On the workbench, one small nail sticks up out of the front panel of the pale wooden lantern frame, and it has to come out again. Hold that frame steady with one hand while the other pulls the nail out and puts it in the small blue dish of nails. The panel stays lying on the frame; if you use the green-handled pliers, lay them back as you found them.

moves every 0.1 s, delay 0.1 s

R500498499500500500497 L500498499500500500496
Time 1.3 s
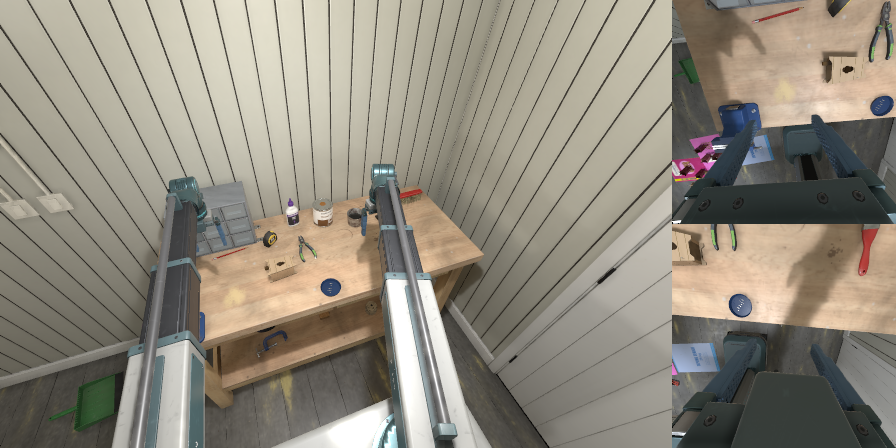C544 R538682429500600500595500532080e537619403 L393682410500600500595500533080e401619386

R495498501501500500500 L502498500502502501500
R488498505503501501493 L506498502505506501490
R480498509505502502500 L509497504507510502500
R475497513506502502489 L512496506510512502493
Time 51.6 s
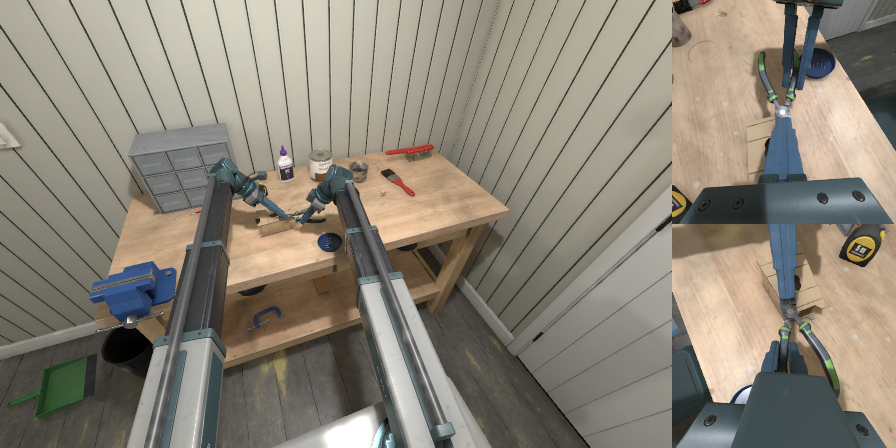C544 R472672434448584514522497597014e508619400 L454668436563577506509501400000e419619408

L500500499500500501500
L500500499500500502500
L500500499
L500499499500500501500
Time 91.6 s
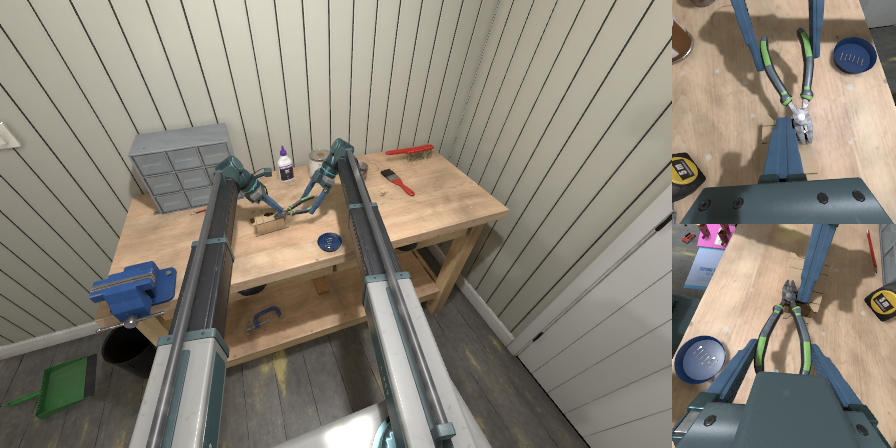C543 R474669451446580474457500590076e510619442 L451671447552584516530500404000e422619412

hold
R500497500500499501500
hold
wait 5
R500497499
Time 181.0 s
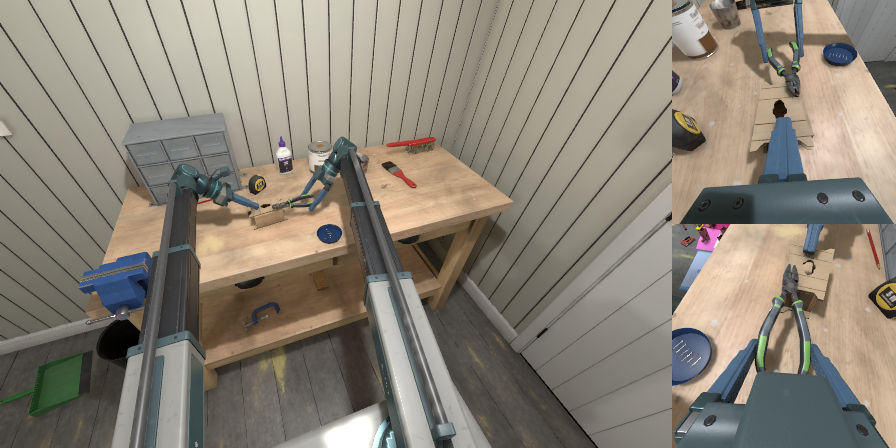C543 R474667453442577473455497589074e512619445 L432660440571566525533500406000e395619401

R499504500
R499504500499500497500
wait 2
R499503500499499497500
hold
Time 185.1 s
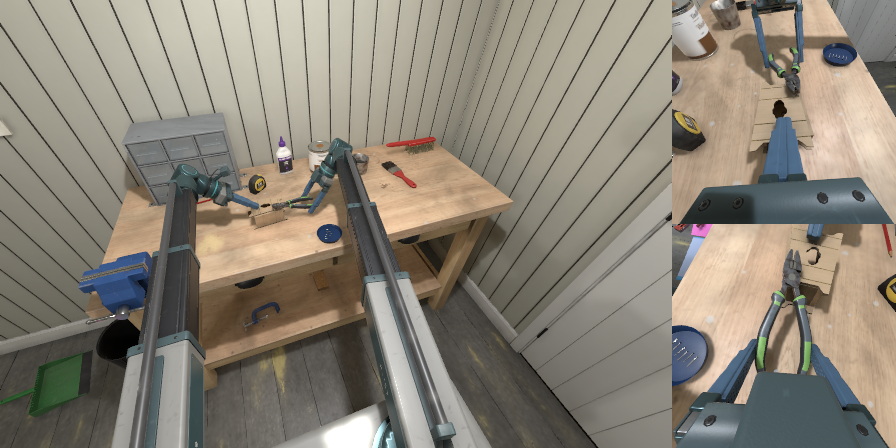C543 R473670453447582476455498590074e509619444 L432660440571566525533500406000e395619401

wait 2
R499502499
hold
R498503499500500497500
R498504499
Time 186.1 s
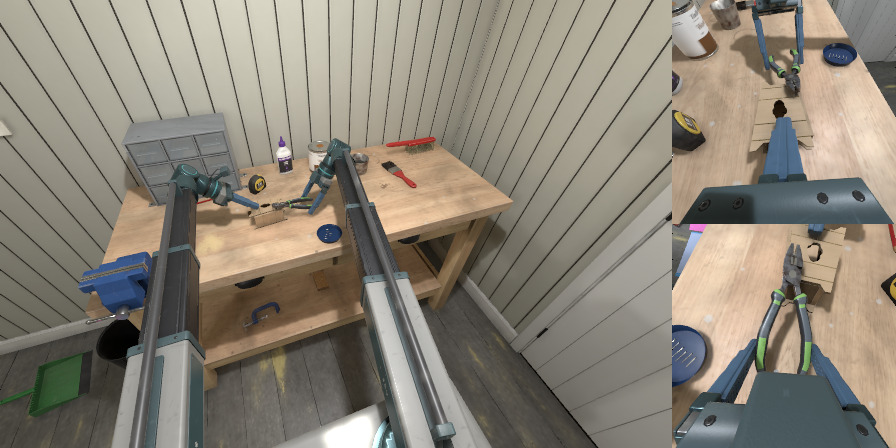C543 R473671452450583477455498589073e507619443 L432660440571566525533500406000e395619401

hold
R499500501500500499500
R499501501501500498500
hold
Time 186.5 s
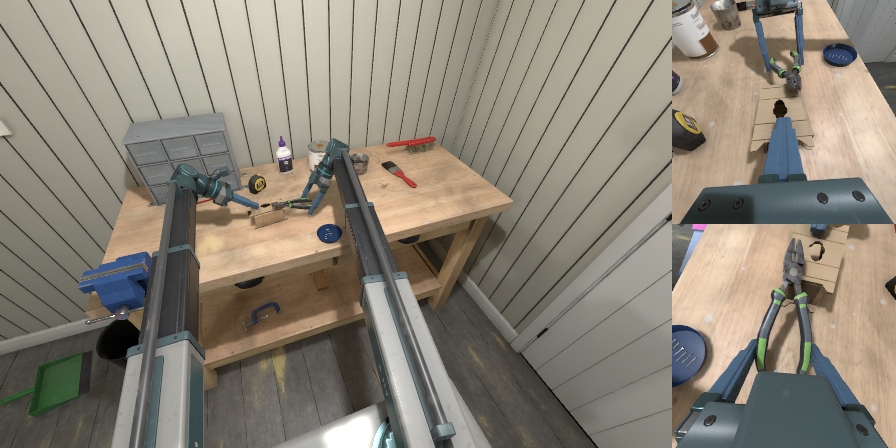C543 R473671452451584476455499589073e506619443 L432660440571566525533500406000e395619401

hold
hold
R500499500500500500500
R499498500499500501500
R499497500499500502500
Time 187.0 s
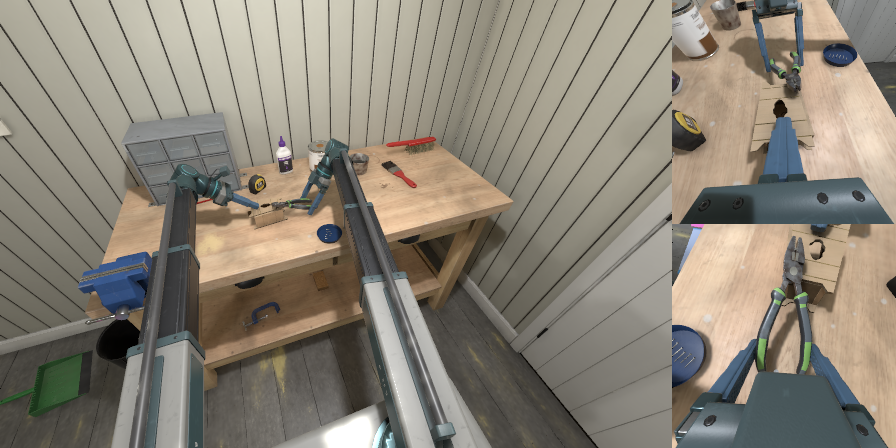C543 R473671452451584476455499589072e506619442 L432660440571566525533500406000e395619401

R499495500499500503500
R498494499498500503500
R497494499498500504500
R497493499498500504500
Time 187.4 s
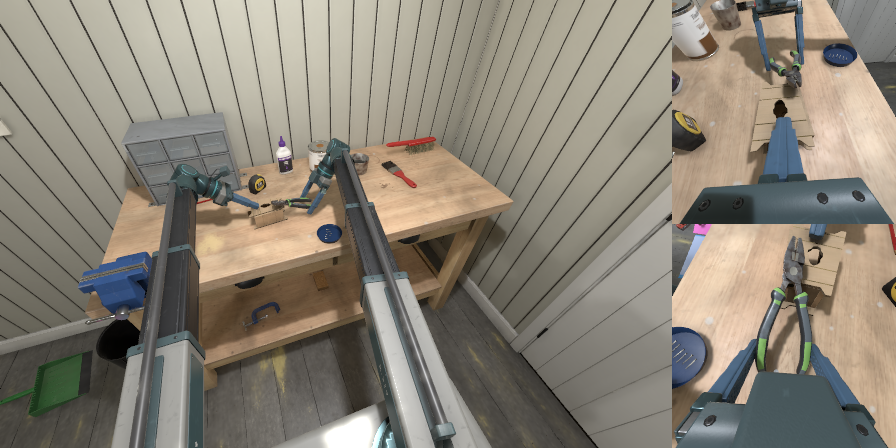C543 R472670452448582475455499589073e507619443 L432660440571566525533500406000e395619401

R498492499497500504500
R498493500497500504500
R498494500498500503500
R499496499499500502500
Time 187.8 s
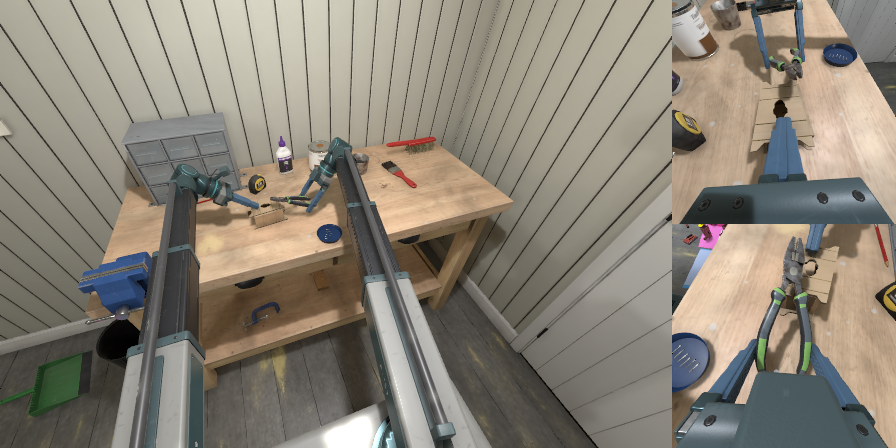C543 R471667451444578472455499589072e509619444 L432660440571566525533500406000e395619401

hold
hold
hold
hold
L500502500500500501500
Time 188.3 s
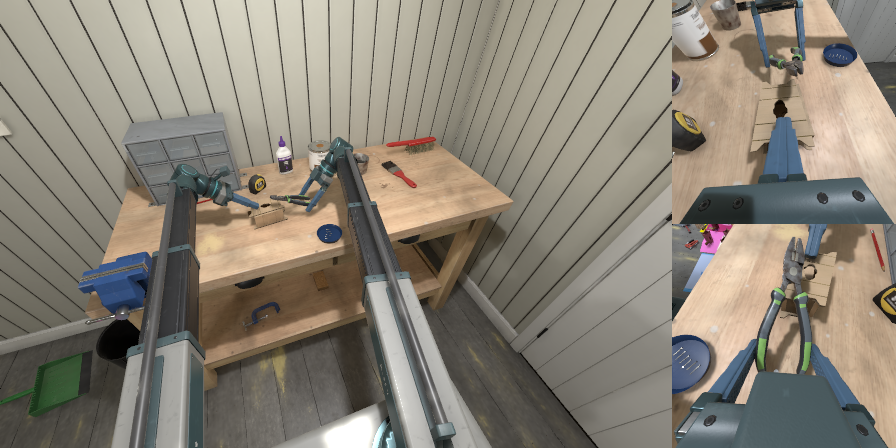C543 R471667451442577471455499589073e509619444 L432660440571566525533500406000e395619401

L500498501501500499500
L500491503502501496500
L500485507502501494500
L498487514502502495500
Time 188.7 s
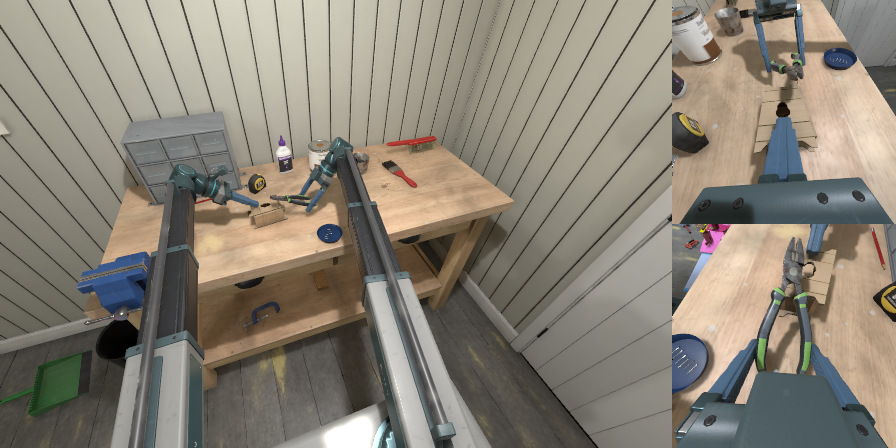C544 R471667451443577471455500589073e510619443 L432658440574562525532500405000e394619400

R500496499 L498492521501502498500
L498496525500502499500
L498497524500502499500
L498497519500502500500
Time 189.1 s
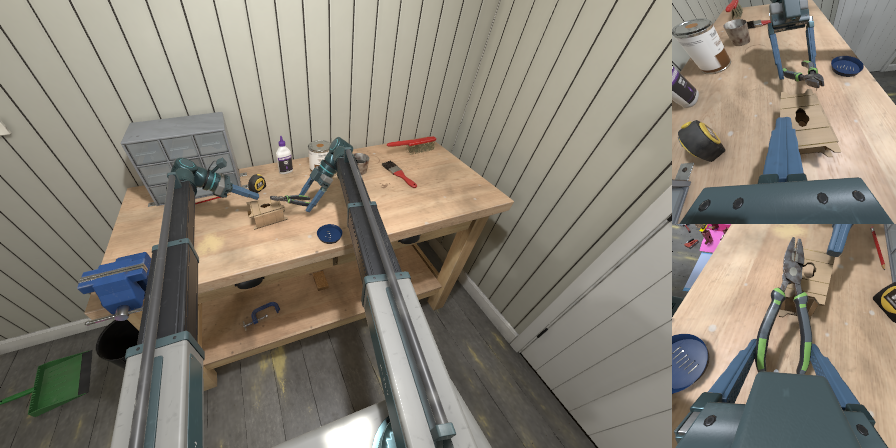C544 R471667451443577471455500589073e510619443 L431656449577559524530500405000e391619409

L499498514500502500500
L499497507
hold
hold
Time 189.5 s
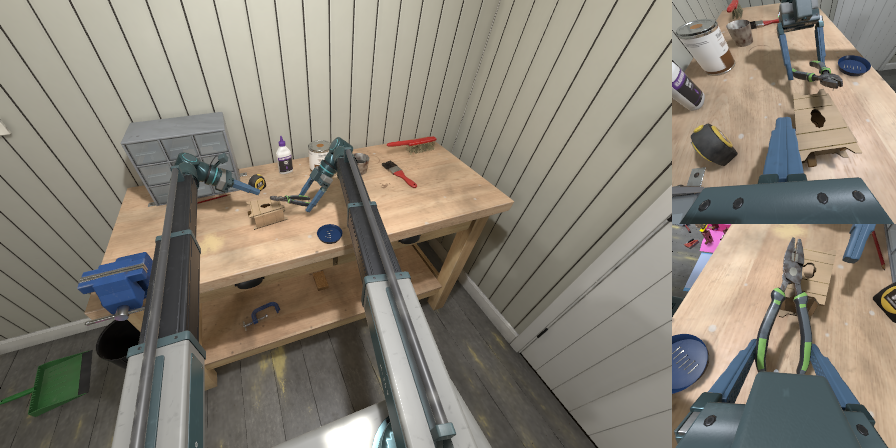C544 R471667450443577471455500589073e510619443 L431656455578559522528499404000e390619417

hold
R500497499
hold
R500493499e500497501 L500494499e500497501
R500488499e500491501 L500489499e500491501
R500486499e501489501 L500486499e500489501
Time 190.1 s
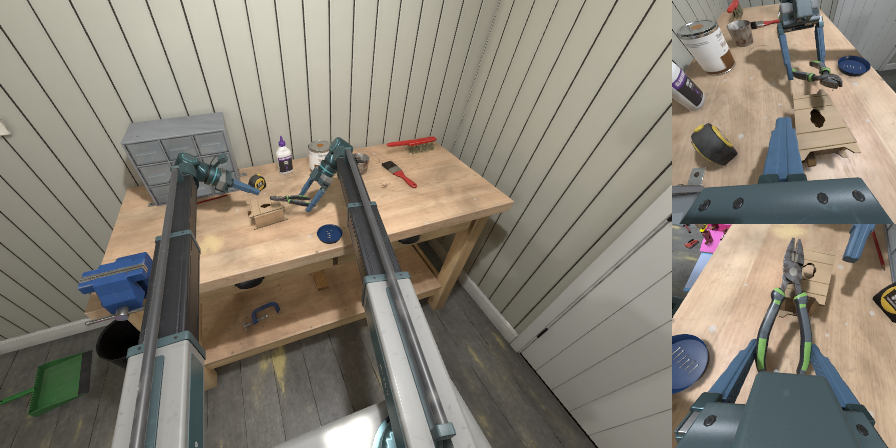C544 R471667450443577471455500589072e510619443 L430656454578559522528499404000e390619417

R500489499e500493500 L500490499e500493501
L500495499
R500497499
hold
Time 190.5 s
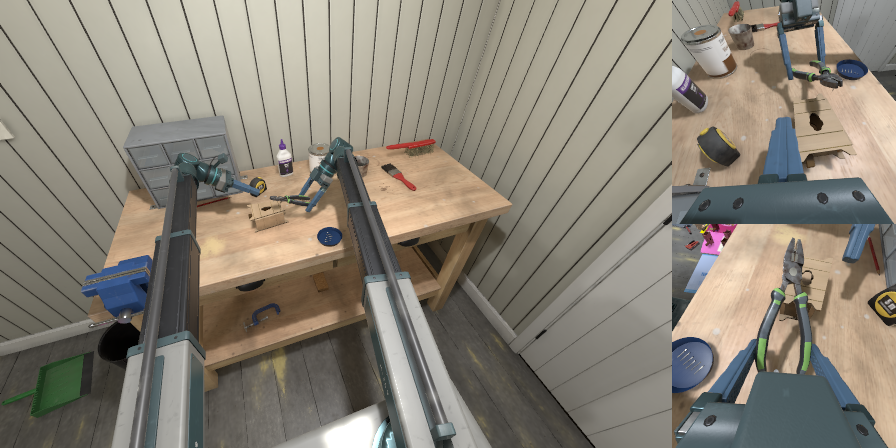C544 R471667451443577471455500589072e510619443 L430656455578559522528499404000e390619417

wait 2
R511497495 L504500499500500502500
R523497492 L508503500500501503500
R534498488501500500500 L512507501499502506500
R539499486501500499500 L511510501498502508500
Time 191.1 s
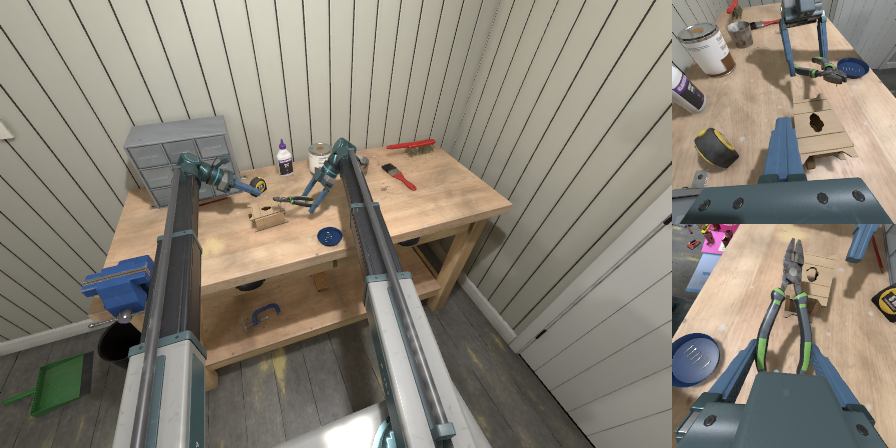C544 R476667449443577471455500589073e514619441 L432657455576561521527500404000e392619417

R542500485501500498500 L511513501498501509500
R543501485501500498500 L510513500498501510500
R543502485501500497500 L507511499498501508500
R542503485502500496500 L504507499498501506500
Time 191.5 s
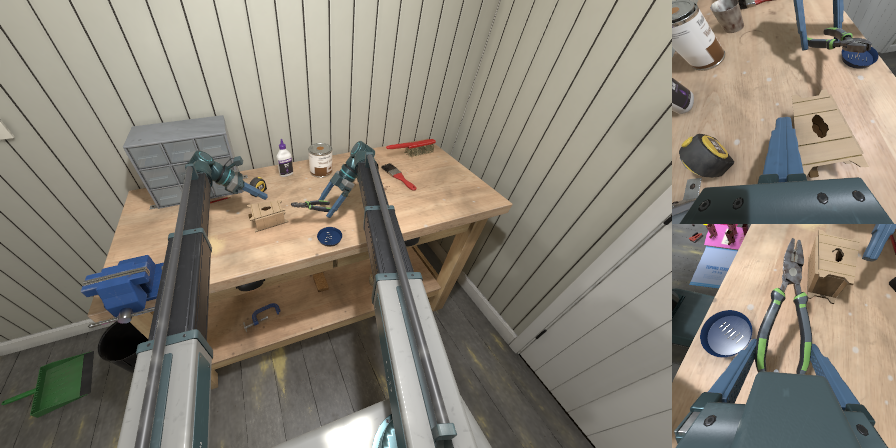C544 R493669443445579473455499589072e528619435 L437663455569570518525500403000e400619420

R542504485502500495500 L502503498
R543506485503500494500 L501499496
R543508485504500492500 L501498495
R541508485504500492500 L502498495
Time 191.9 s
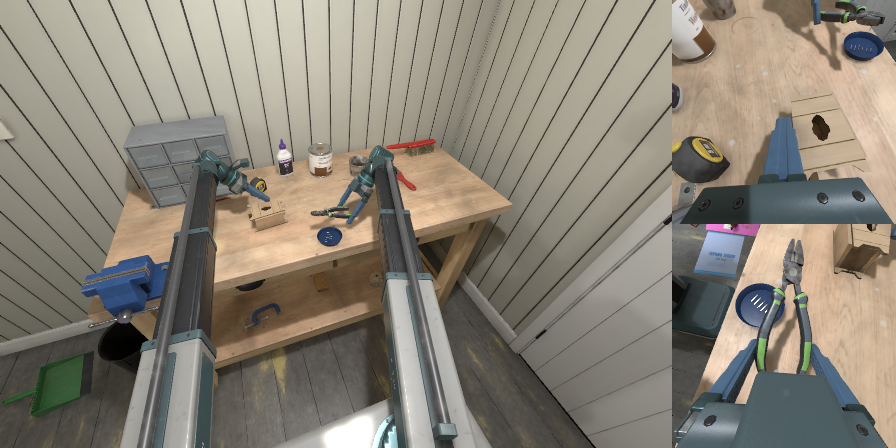C544 R511671437450583475455499589072e540619427 L438666455565574516524500403000e403619420

R532506488504500493500 L502498496
R523504492503500494500 L502498497
R511500495
R503498498 L500498498500500500500
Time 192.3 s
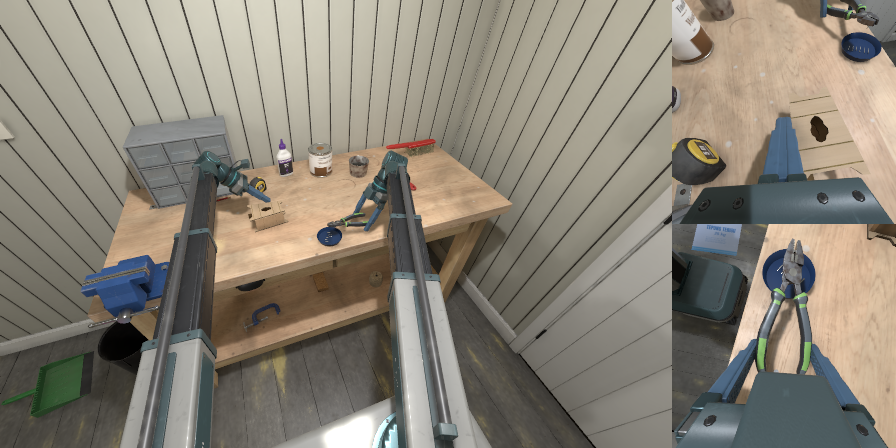C544 R525675432459589480455499589073e547619419 L439666454565574516524500403000e404619419

hold
hold
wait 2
L499497499
hold
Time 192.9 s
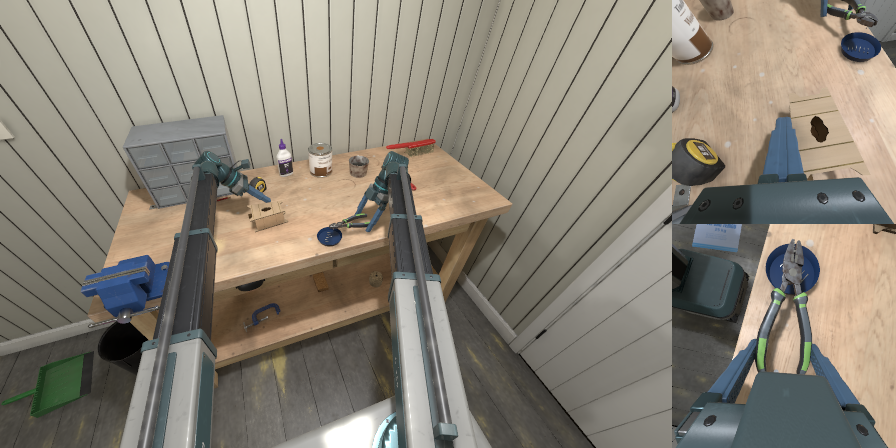C544 R526675432460590480455499589072e548619419 L439666453565574516524500403000e404619419

hold
hold
R502499500501500499500 L499495500500500498500
R503500501502500497500 L498491500501500496500
R502502501503500495500 L500482495503501491500
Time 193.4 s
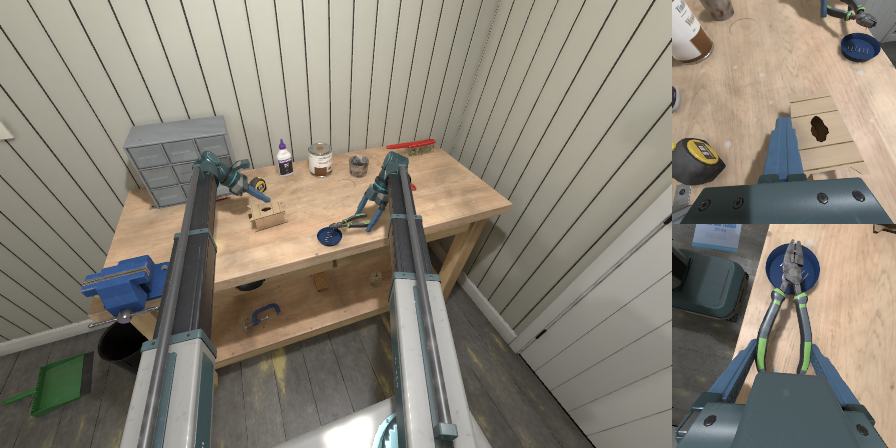C544 R526676432461590481455499589073e548619419 L439665454566574516524500403000e404619419

R501502500503500495500 L505475486504502486500
R501502499502500495500 L512477474503504488500
R501502499502500496500 L519484465502505492500
R501501499502500496500 L523491460501505496500
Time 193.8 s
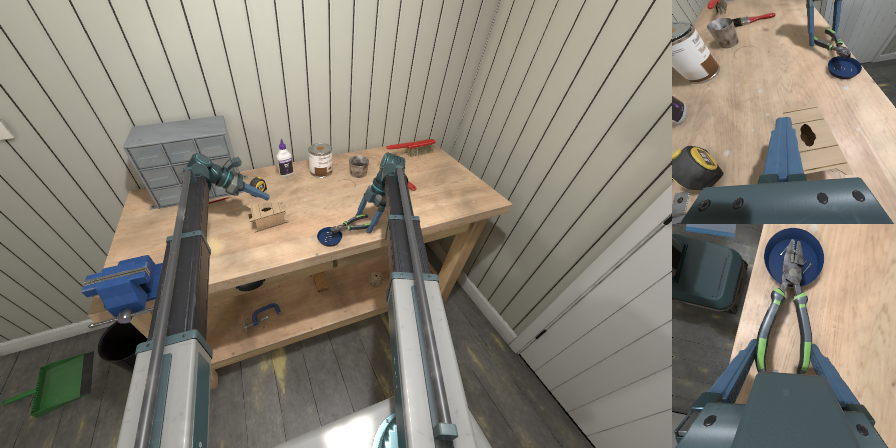C544 R527678433467593484455499589072e545619417 L441658449576562517521500402000e400619414

R501500499502501497500 L523494459500504498500
R500499500502501498500 L523496460500504499500
R500499499501500498500 L522497462500504499500
L519497468
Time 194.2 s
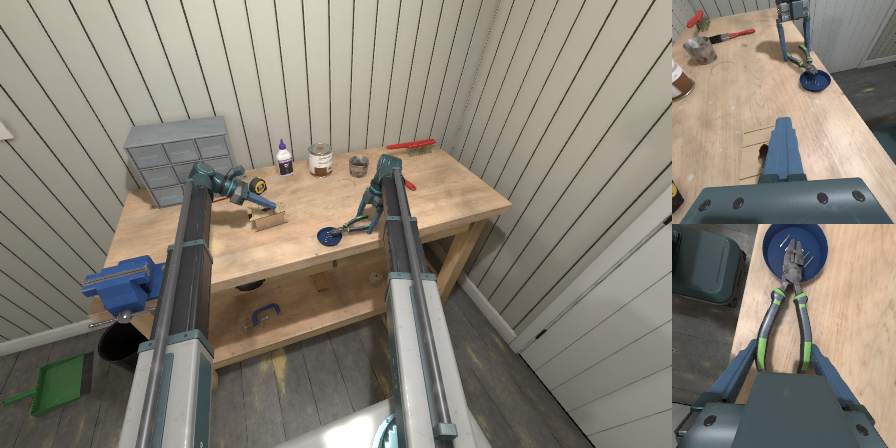C544 R527679433472595487455499589072e543619416 L450656432580559512515500401000e407619400

R500498499 L513498477
L507498488500501500500
hold
L499498499
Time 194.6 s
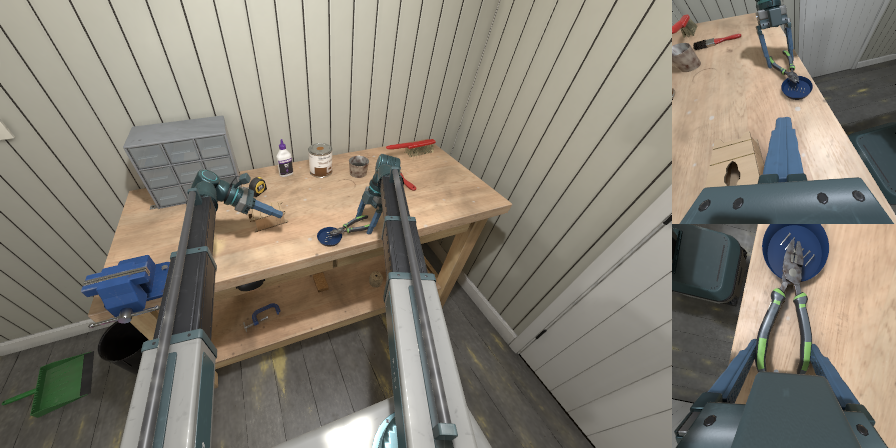C544 R527679433474596487455500589072e542619416 L456656422580559510513500401000e412619392

hold
hold
hold
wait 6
R500497499500500501510
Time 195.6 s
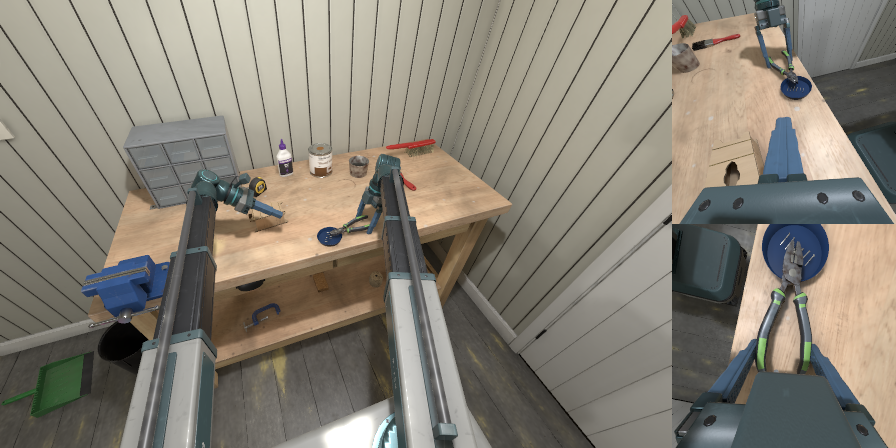C544 R527679433474596487455500589072e542619416 L456656422580559510512500401000e412619392

hold
hold
hold
hold
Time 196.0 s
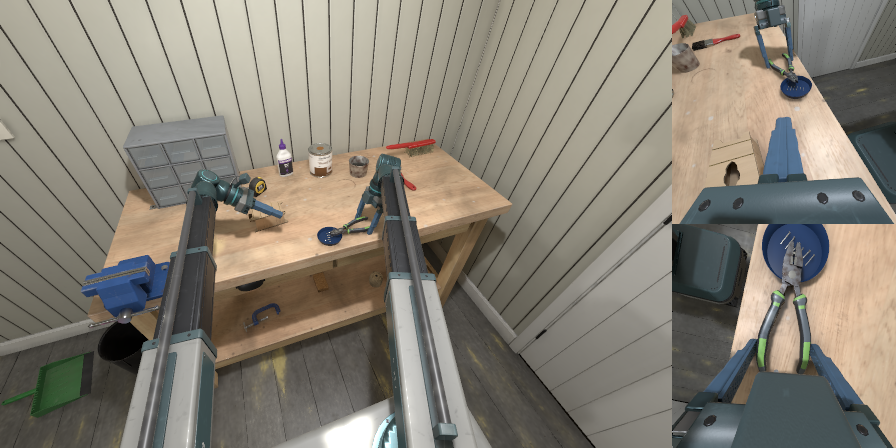C544 R527679433473595486455500589080e542619416 L456656422580559510512500401000e412619392

hold
L500498499
hold
hold
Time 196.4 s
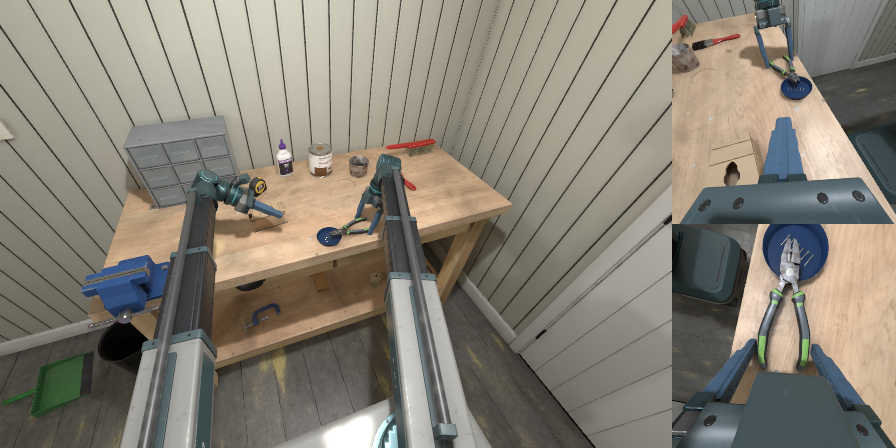C544 R527679433473595487455500589080e542619416 L456656422580559510512500401000e412619392

R500495499499500504500
R500491498496500508500
R499487497494500512500
R496484496493501514480
R494483492494505513500
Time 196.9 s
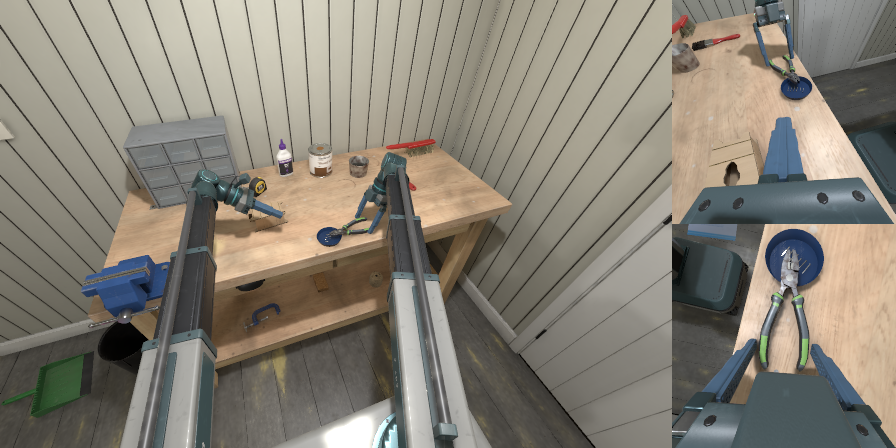C544 R527676432463591482455499589080e547619418 L456656422580559510512500401000e412619392

R492484488495509511460
R490486483496513509500
R489488482498516507464
R489491482499516505500
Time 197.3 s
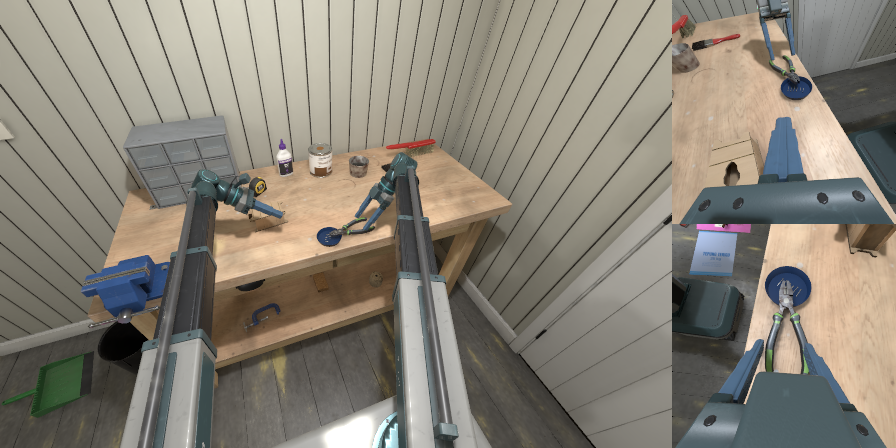C544 R524671428446582481466500594052e553619415 L456656422580559510512500401000e412619392

R490493484499514503500
R492495488499510502500
R495496492500507501500
R498497495
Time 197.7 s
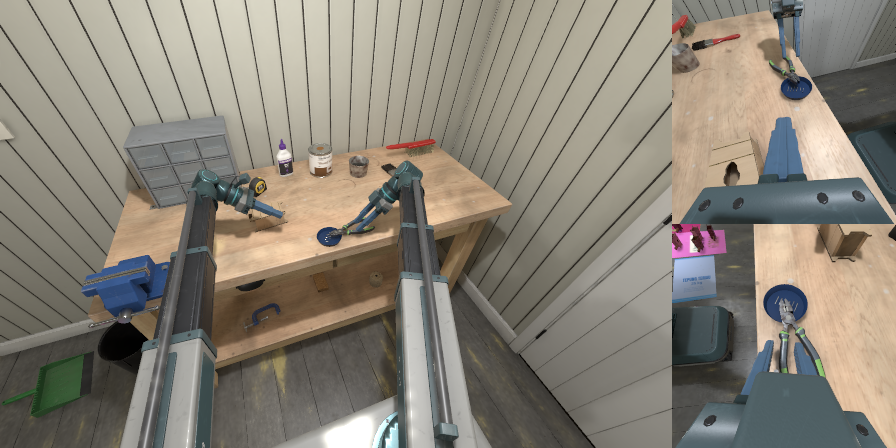C544 R520668422439579492486500599030e554619402 L456656422580559510512500401000e412619392

R499498498
R499498499500500500500
hold
R500498499
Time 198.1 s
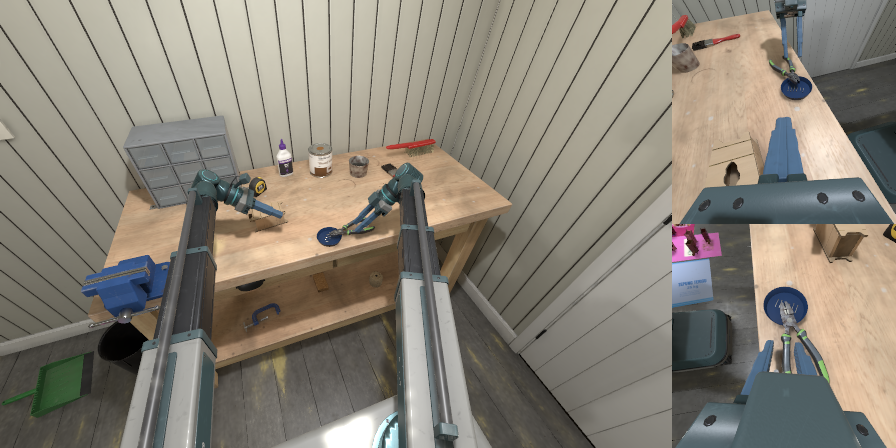C544 R519668421438579494489500599030e553619400 L456656422580559510512500401000e412619392

R500503499e500505501 L500503499e500505500
R500511499e500513501 L500511499e500513500
R500518499e500520500 L500518499e500520500
R500519499e500521501 L500519499e500521500
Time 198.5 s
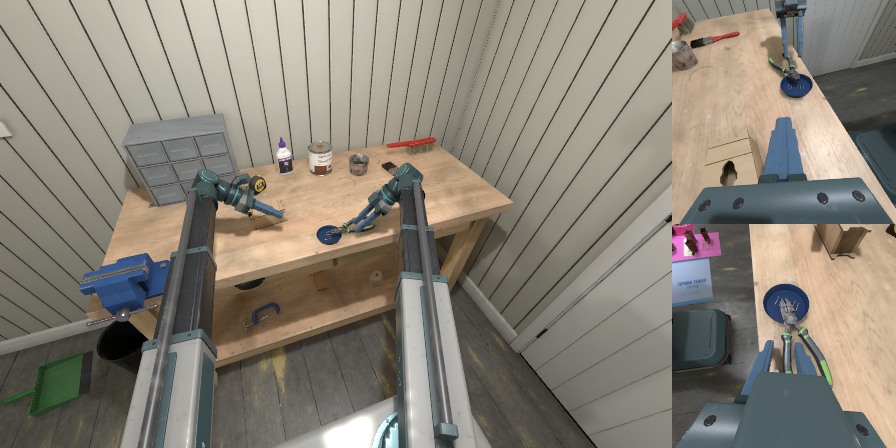C544 R519668421439579493489500599030e553618400 L456656422580559510512500401000e412618392

R500514499e500516501 L500514499e500516500
Re500508501 Le500508500
hold
hold
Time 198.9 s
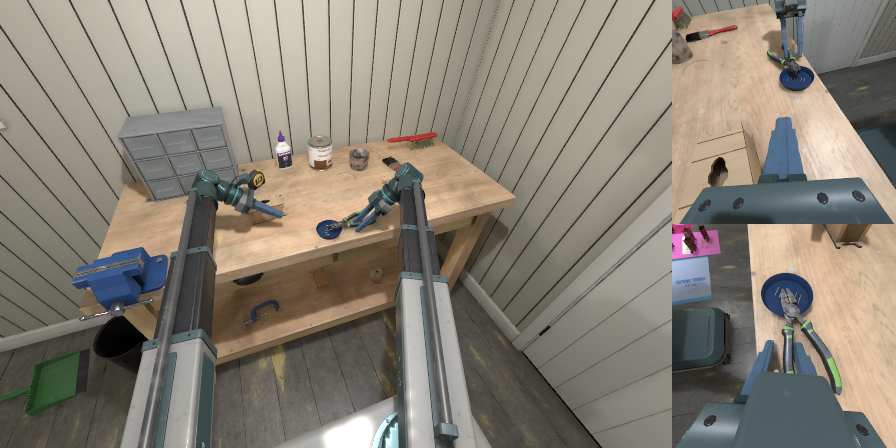C544 R519668421438579493489500599030e553619400 L456656422580559510512500401000e412619392

R500498499
hold
R500499499500499500470
R499498500500498500500
R499498501500497500500
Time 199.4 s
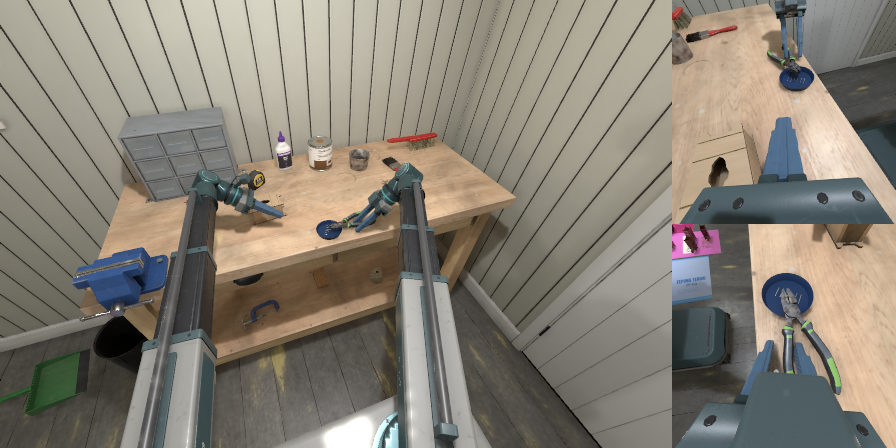C544 R519668421439579493488500599030e553619400 L456656422580559510512500401000e412619392

hold
R500498500500499500500
hold
hold
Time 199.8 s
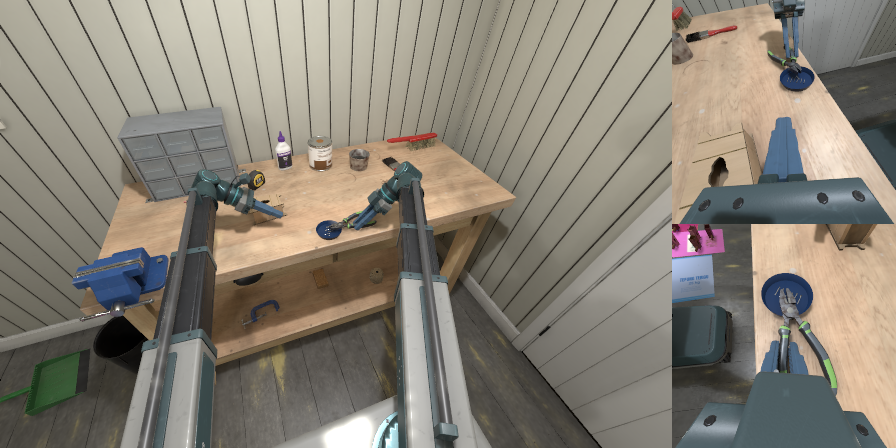C544 R519668422439579491485500599014e553619402 L456656422580559510512500401000e412619392

hold
hold
hold
hold
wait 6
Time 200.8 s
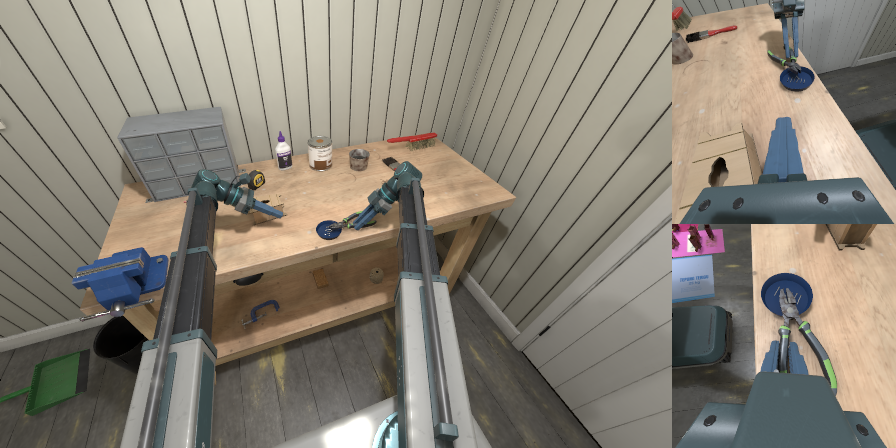C544 R519668422439579491486500599014e553619402 L456656422580559510512500401000e412619392

hold
hold
hold
hold
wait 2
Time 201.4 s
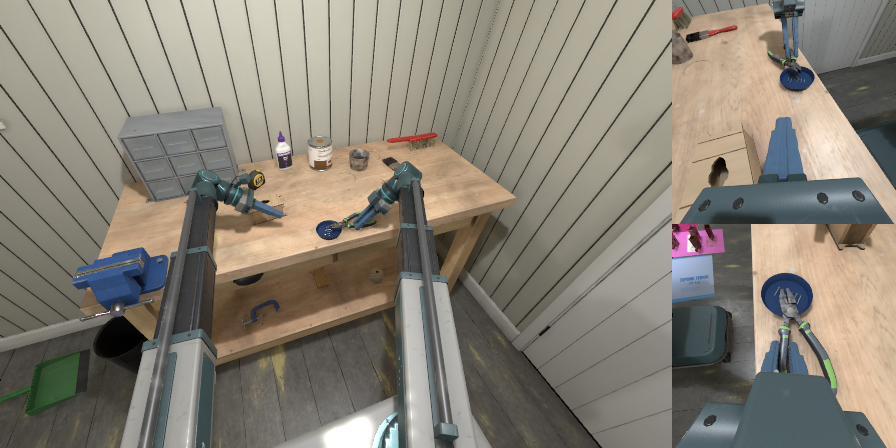C544 R519668422439579491486500599014e553619402 L456656422580559510512500401000e412619392

hold
hold
hold
hold
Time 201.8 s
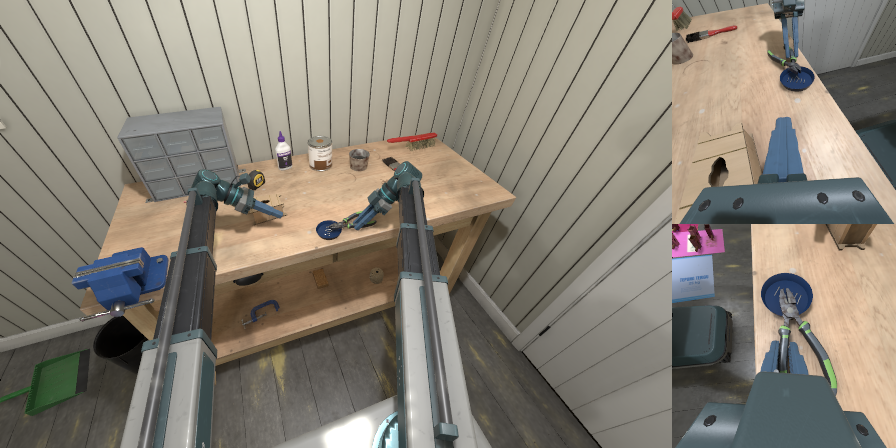C544 R519668422439579491485500599014e553619402 L456656422580559510512500401000e412619392

hold
hold
hold
hold
hold
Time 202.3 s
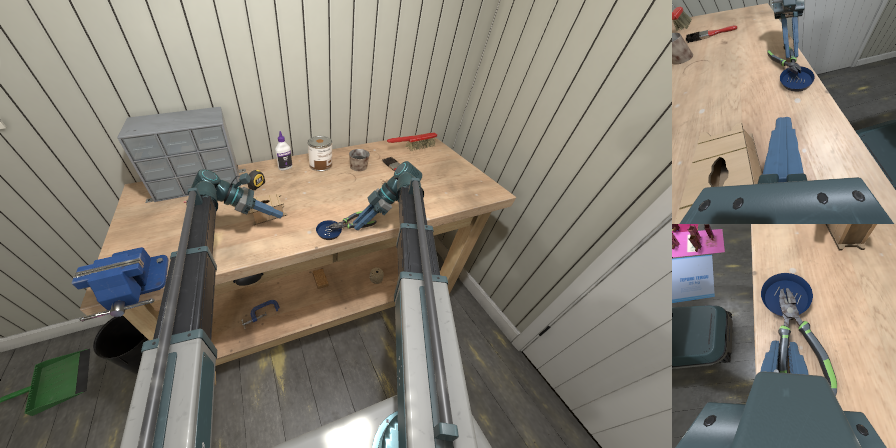C544 R519668422439579491485500599014e553619402 L456656422580559510512500401000e412619392

hold
hold
hold
hold
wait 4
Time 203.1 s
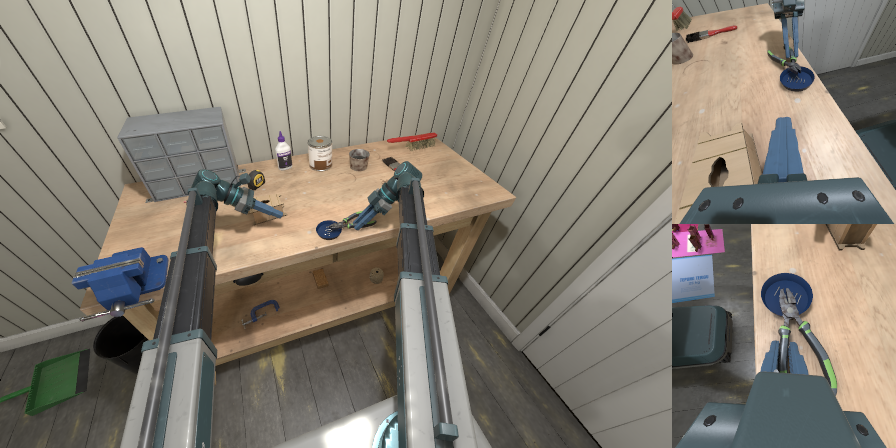C544 R519668422439579491485500599014e553619402 L456656422580559510512500401000e412619392

hold
R500495499 L500495499
R500488499e500490500 L500488499e500490500
R499479498e500482500 L500479498e499482500
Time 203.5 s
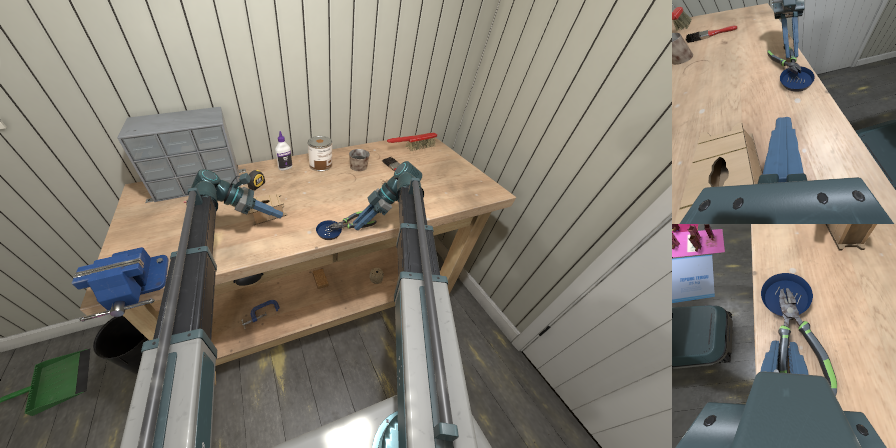C544 R519668422439579491486500599014e553619402 L456656422580559510512500401000e412619392

R500473498e501478500 L500473498e499478500
R500472499e501477500 L499473499e499477500
R500477499e500479501 L499478499e500479501
R499485499e499487500 L500485499e500487501
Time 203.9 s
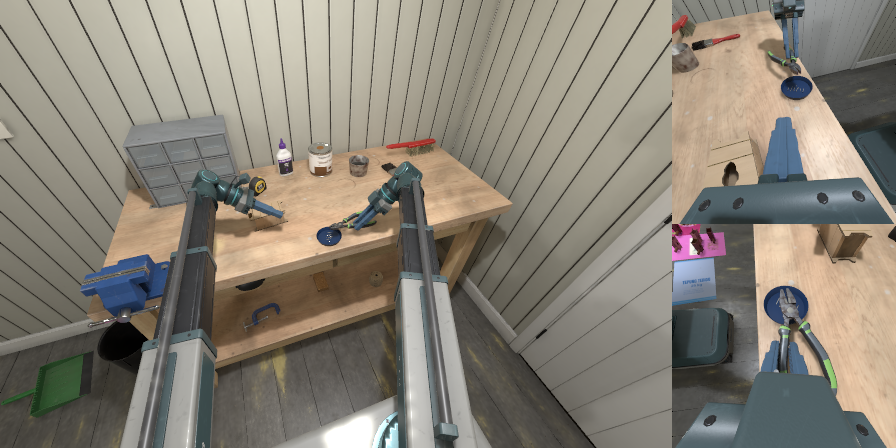C544 R519668422439578491486500599014e553619402 L456656422580559510512500401000e412619392

R500493499
hold
hold
hold
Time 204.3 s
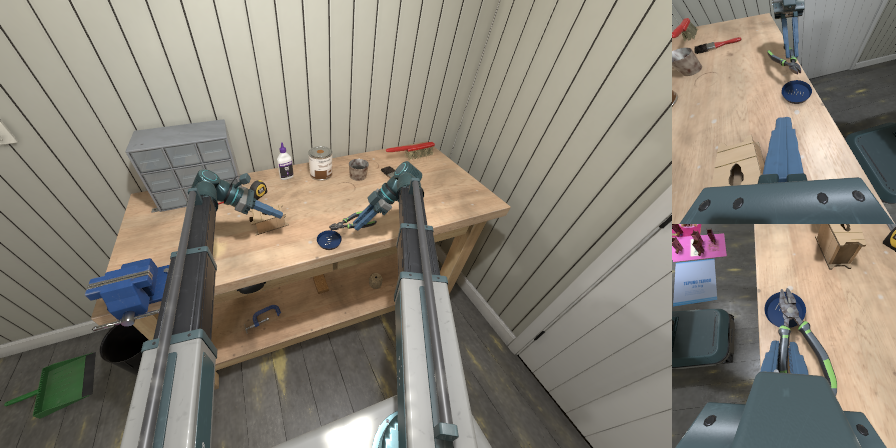C544 R519668422439579491486500599014e553619402 L456656422580559510512500401000e412619392

hold
hold
hold
R498498502501504500500 L495499495500497500500
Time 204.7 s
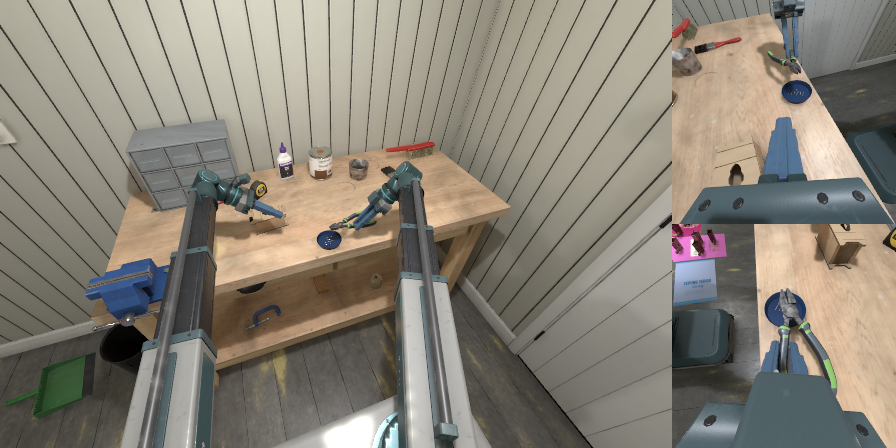C544 R519668422439579491486500599014e553619402 L456656422580559510512500401000e412619392

R496499505501509499500 L491500490500494501500
R493500508502514499500 L487500485500492501500
R492500510502517498500 L486501482500491501500
R490500512501518498500 L485501482500490502500
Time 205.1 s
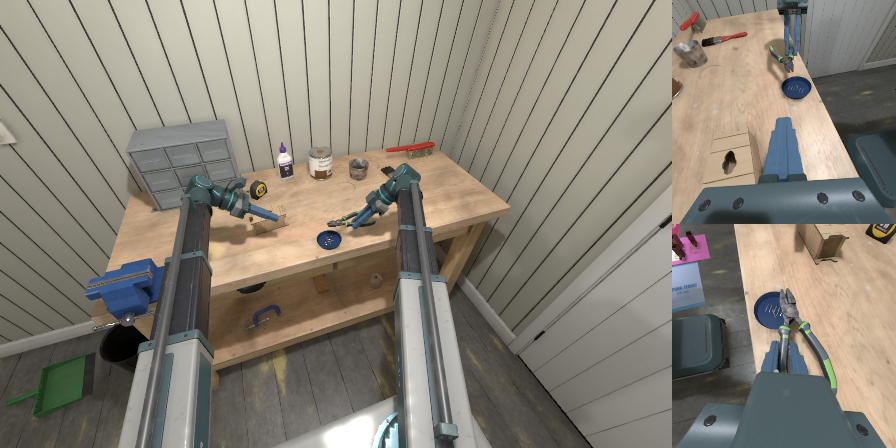C544 R517669425439580502500498600014e552619399 L452657418578560517521500402000e410619385

R489500513501518498500 L485502482499489502500
R487500513501518498500 L485501483499489502500
R486499513501518498500 L485501483500490502500
R486499514501518499500 L485501484500490502500
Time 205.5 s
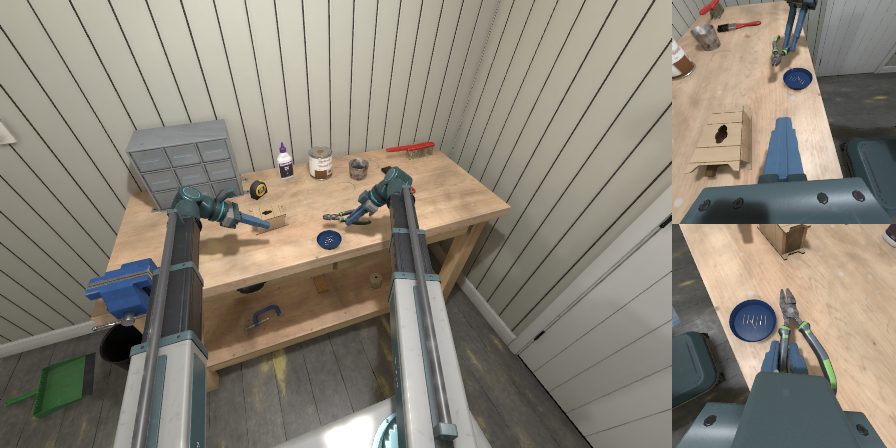C544 R512670431444581518527497596014e545619395 L446658411573562528536500407000e408619371

R485499515501518499500 L486502484499490502500
R483499516500519499500 L487502484499490502500
R481499517500518499500 L487502485499490502500
R479499518500518498500 L486502485499489502500
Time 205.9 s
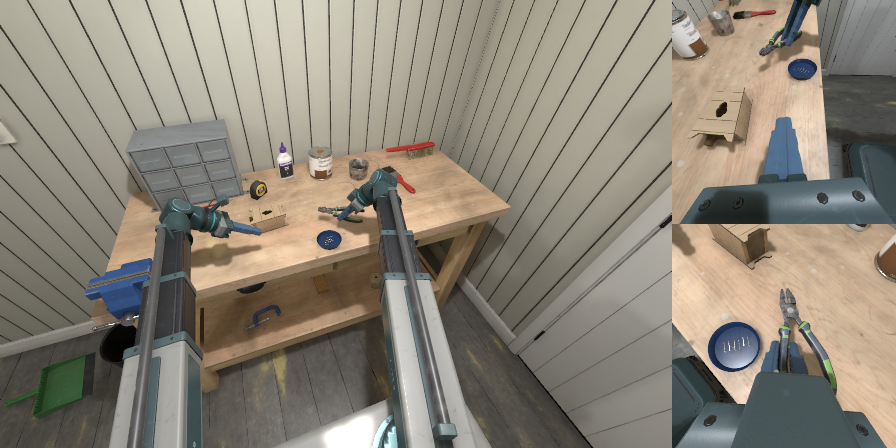C544 R505671438453582532552497585014e536619392 L440659405567564538549500413000e407619359

R477499518500518498500 L487502485499489502500
R475499518500518499500 L488502485499490501500
R474499519500518499500 L488502486498490501500
R473499520500518499500 L487502486498490502500
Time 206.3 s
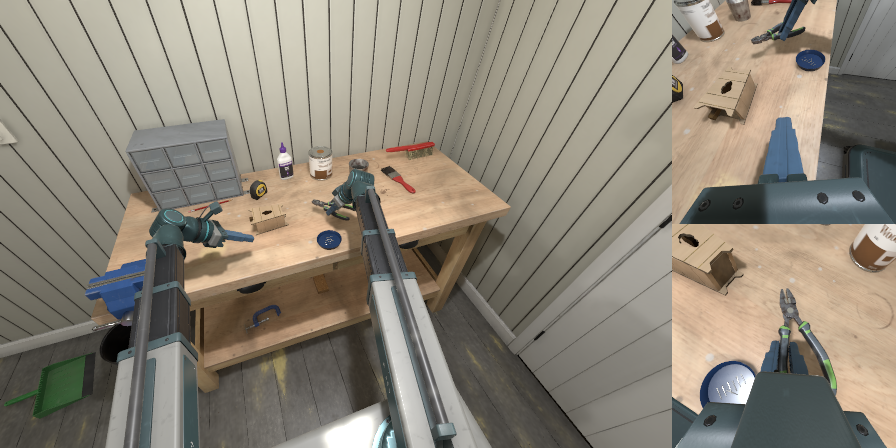C544 R496671446464583543572496569014e522619394 L435661399559567546562499422000e407619348

R472498520500518499500 L487502486499490502500
R472498519500518500500 L488502486499490502500
R471498519500518500500 L489502487499489501500
R471499519500519499500 L489502487498489501500
